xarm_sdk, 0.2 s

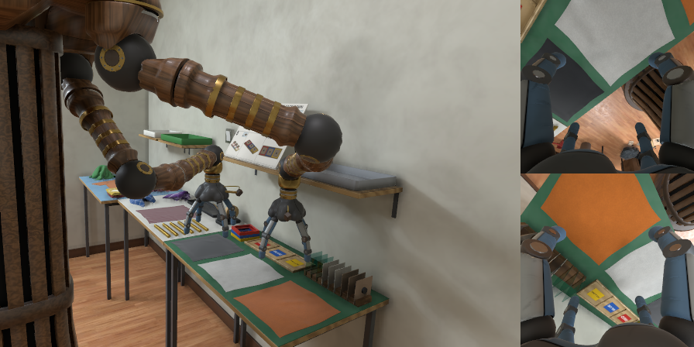R 639 -222 161, 0 0 -100, -1 100 0, 190, tips 0 -105 179, 105 0 179, 0 105 179, -105 0 179. L 536 93 168, 0 0 -100, -4 -100 0, 190, tips 0 105 179, 105 0 179, 0 -105 179, -105 0 179. Base. Camera -210 -1042 627, 65 74 -17, 76 -65 5
right.set_servo_cartesian([639.3, -221.6, 160.9, 179.8, 0.0, -179.4])
right.set_gripper_position(828)
right.move_thumb(0.0, -104.9, 179.2)
right.move_index(105.1, 0.0, 179.3)
right.move_middle(0.0, 105.1, 179.3)
right.move_ring(-105.1, 0.0, 179.3)
left.set_servo_cartesian([536.3, 93.1, 168.0, -179.9, 0.1, -2.5])
left.set_gripper_position(828)
left.move_thumb(0.0, 105.0, 179.1)
left.move_index(105.0, 0.0, 179.2)
left.move_middle(0.0, -105.0, 179.2)
left.move_ring(-105.0, 0.0, 179.2)
base.move(0.0, 0.0, 0.0)

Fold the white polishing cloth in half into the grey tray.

right.set_servo_cartesian([637.3, -216.0, 157.1, 179.2, 0.1, -177.9])
right.set_gripper_position(747)
right.move_thumb(0.0, -95.3, 179.2)
right.move_index(93.9, 0.0, 179.3)
right.move_middle(0.0, 93.9, 179.3)
right.move_ring(-93.9, 0.0, 179.3)
left.set_servo_cartesian([539.2, 91.7, 163.9, -180.2, -0.6, -8.1])
left.set_gripper_position(748)
left.move_thumb(0.0, 95.4, 179.1)
left.move_index(93.9, 0.0, 179.1)
left.move_middle(0.0, -93.9, 179.1)
left.move_ring(-93.9, 0.0, 179.1)
base.move(0.1, 0.1, 0.0)
